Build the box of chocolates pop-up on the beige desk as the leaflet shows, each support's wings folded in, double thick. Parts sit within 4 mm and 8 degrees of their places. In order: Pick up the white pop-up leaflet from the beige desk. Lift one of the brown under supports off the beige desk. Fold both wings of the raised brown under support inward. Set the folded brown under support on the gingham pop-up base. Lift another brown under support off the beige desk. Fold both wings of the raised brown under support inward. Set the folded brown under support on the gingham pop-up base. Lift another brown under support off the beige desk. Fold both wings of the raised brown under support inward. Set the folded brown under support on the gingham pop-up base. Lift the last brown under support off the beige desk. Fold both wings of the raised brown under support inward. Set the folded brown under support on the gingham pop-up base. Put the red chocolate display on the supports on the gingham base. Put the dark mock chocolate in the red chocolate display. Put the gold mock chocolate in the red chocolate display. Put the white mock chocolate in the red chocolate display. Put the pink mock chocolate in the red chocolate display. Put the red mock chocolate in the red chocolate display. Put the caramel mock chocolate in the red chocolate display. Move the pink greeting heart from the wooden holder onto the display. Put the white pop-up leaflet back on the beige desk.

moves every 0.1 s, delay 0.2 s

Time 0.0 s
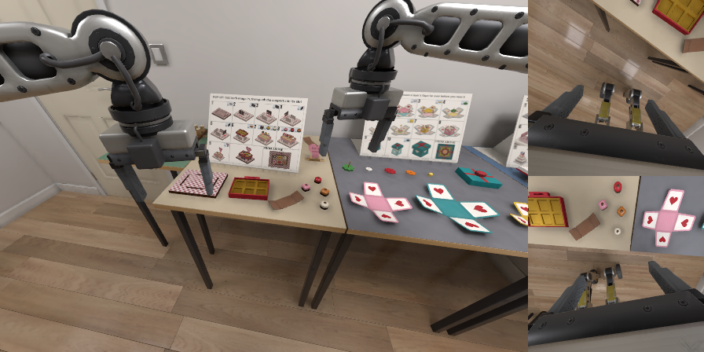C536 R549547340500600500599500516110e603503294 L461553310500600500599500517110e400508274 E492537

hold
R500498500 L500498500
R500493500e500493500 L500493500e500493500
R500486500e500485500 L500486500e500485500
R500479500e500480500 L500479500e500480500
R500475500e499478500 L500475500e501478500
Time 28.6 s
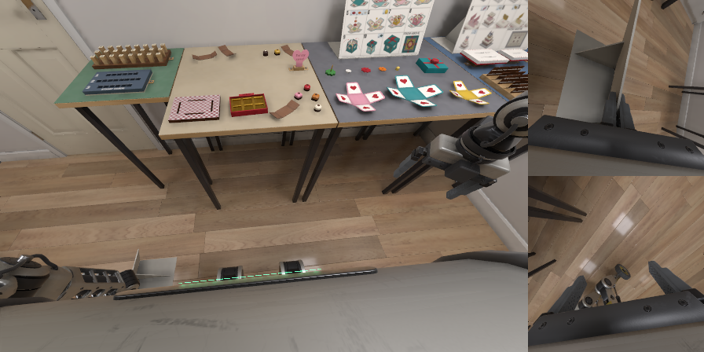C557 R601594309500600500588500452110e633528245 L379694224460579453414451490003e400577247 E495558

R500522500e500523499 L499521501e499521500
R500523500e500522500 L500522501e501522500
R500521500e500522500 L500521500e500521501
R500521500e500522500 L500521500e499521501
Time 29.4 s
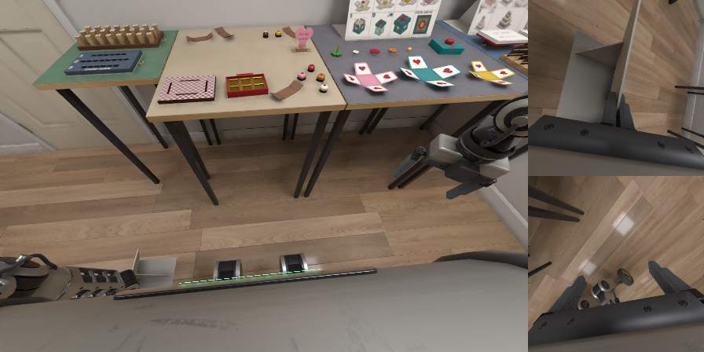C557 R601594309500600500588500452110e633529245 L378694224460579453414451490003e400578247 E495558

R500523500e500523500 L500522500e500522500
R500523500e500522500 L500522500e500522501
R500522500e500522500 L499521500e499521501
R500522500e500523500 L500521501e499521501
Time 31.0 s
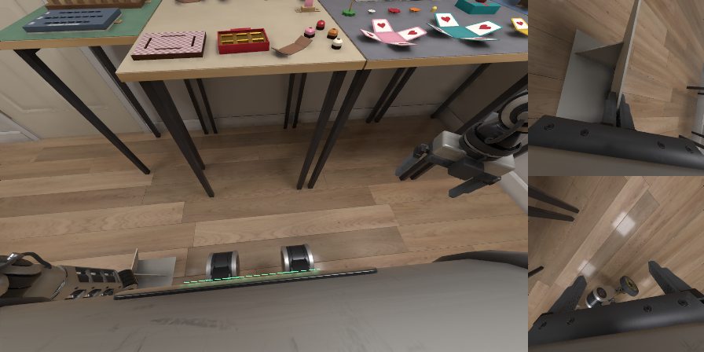C557 R601592309500600500588500453110e633530245 L378692224460579453414451490003e398576248 E495558

L500501500
L500503500
L500505500
L500507500
L500509501
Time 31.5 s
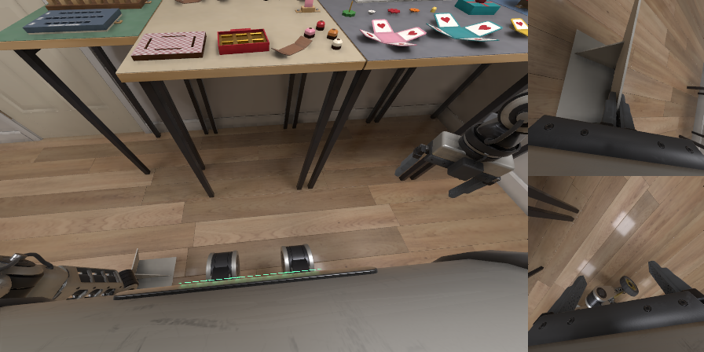C557 R601593309500600500588500452110e633530245 L378693224460579453414451490003e399577248 E495558

L500509501
L500509500
L500508500
L500506500
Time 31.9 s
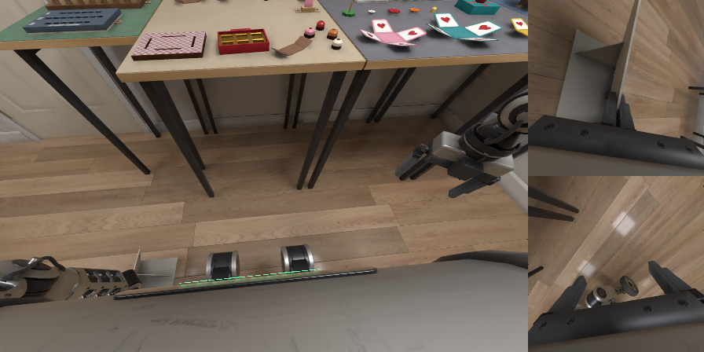C557 R601593309500600500588500452110e633529245 L378696224460579452414451490003e403581247 E495558

L499503501
L501502500
hold
hold
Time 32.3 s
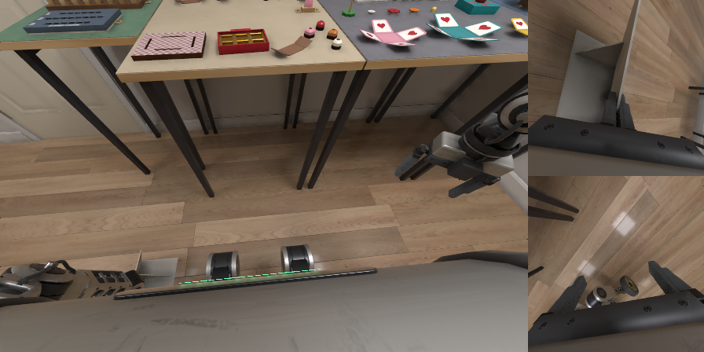C557 R601593309500600500588500452110e633529245 L378699224460578452414450490003e407584246 E495558

L501503500500500499540
R500499500 L501503500500500499540
L500501499500500500530
hold
hold
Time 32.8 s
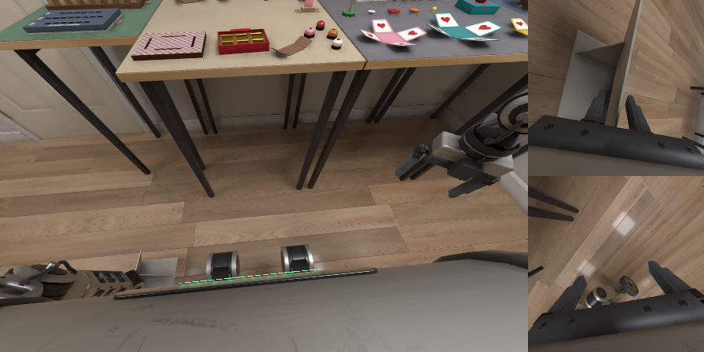C557 R601593309500600500588500452110e633530245 L378699224461579453414451490043e407584245 E495558

hold
L501498500
L503495501
L505490501
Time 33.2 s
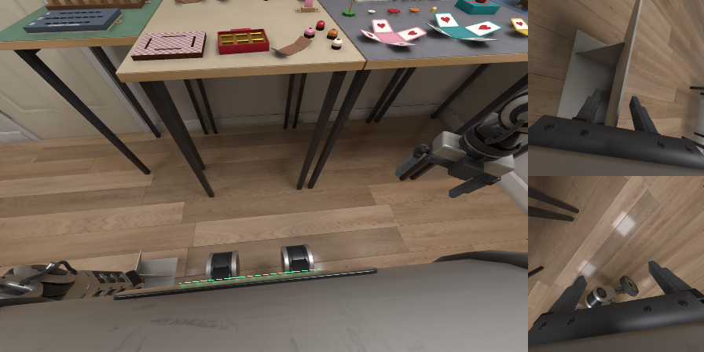C557 R601593309500600500588500453110e633530245 L378699224460579453414451490050e407584245 E495558

L509484501
L512477501
L515473502
L514471508501499499500
